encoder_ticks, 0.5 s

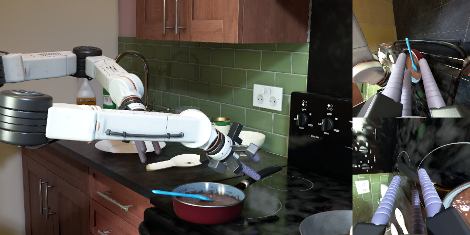R joints 84 7 86 47 89 30 11, 899 125 89, 58 59 -56, 44 -81 -39, 48. L joints 96 58 77 117 81 31 -80, 632 58 138, 42 -70 -58, -55 31 -78, 36. Torso joints 780. Camera 895 -1142 454, -15 97 -18, 99 16 1
3002,2122,3026,2587,3056,2393,2175,48,3146,2705,2920,3375,2974,2402,1135,36,780

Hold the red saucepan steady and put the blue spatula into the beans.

3104,2317,2963,2888,2955,2411,2377,48,3167,2768,2915,3438,2955,2415,1148,36,780
